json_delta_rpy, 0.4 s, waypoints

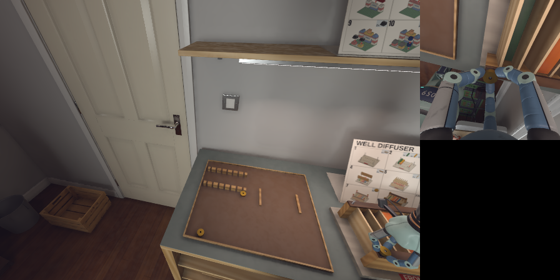R 376 -250 990, -2 1 -100, -23 -97 0, 22, tips 0 -19 146, 17 9 146, -16 10 146. Base. Camera 55 229 1573, 78 18 -60, 22 -98 0

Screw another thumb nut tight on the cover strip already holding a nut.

{"arm": {"position": {"x": -0.8, "y": -0.7, "z": 0.0}, "rotation": {"roll": -0.5, "pitch": -0.4, "yaw": -49.9}, "grip": 0.05, "thumb": {"thumb_x": 0.0, "thumb_y": 8.8, "thumb_z": -3.9}, "index": {"index_x": -10.1, "index_y": -5.1, "index_z": -4.6}, "middle": {"middle_x": 9.9, "middle_y": -7.3, "middle_z": -5.3}}}
